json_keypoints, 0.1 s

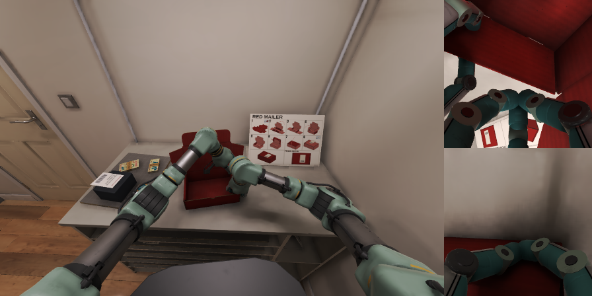R 536 -125 39, 31 -7 -95, -80 53 -30, 3, tips 0 -3 144, 5 4 146, -15 12 143. L 603 -98 118, 14 -46 -88, 49 81 -34, 0, tips 0 9 148, 7 -3 148, -7 -4 148. Base. Camera 113 -8 633, 79 -7 -62, -9 -100 0
{"right": {"points": [498.3, -116.4, 153.1, 544.8, -131.4, 42.9, 526.4, -119.2, 35.9], "thumb": [0.0, -2.8, 143.8], "index": [5.1, 4.1, 145.9], "middle": [-15.1, 12.0, 142.8]}, "left": {"points": [585.4, -43.4, 223.5, 607.6, -90.2, 114.8, 597.9, -106.3, 121.6], "thumb": [0.0, 8.5, 147.9], "index": [6.6, -3.2, 148.0], "middle": [-6.6, -3.6, 148.0]}, "base": [0.0, 0.0, 0.000]}

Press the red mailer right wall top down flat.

{"right": {"points": [498.2, -117.2, 151.6, 557.7, -140.8, 46.2, 513.2, -111.4, 29.4], "thumb": [0.0, 24.4, 122.3], "index": [-32.7, -18.5, 105.3], "middle": [12.8, -8.8, 119.8]}, "left": {"points": [588.2, -42.7, 206.0, 610.2, -90.2, 97.6, 600.5, -106.3, 104.5], "thumb": [0.0, 3.5, 144.1], "index": [-1.4, 1.0, 144.0], "middle": [1.3, 0.6, 144.0]}}
